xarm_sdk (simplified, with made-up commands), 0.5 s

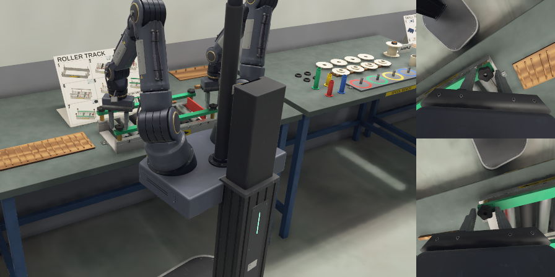R 309 -276 119, 0 0 -100, 35 94 0, 43. L 382 141 118, 0 0 -100, 72 69 0, 43. Base. Camera -981 1002 981, 62 -61 -49, -67 -74 6
right.set_servo_cartesian([308.7, -276.2, 118.5, -179.9, -0.1, 159.5])
right.set_gripper_position(330)
left.set_servo_cartesian([381.8, 141.2, 117.9, 180.0, 0.0, 133.6])
left.set_gripper_position(330)
base.move(0.0, 0.0, 0.0)

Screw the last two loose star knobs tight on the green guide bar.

right.set_servo_cartesian([308.2, -276.9, 118.0, -180.3, 0.0, 159.5])
right.set_gripper_position(222)
left.set_servo_cartesian([381.4, 140.7, 117.4, 180.0, 0.0, 133.3])
left.set_gripper_position(206)
